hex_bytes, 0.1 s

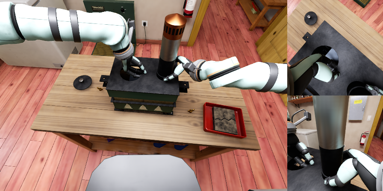R 82 382 336, -69 72 6, 8 0 100, 51, tips 11 8 105, 19 72 106, 4 72 105. L 3 394 343, 81 58 -8, 58 -81 -5, 0, tips 13 -39 102, 21 -49 107, 5 -48 106. Base. Camera 602, 0 85 52, 100 0 0

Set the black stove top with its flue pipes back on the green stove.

7F68037FB8008008008C58008008008008008008008008008008187E8800800800FFF800800800800800800800800800800800800
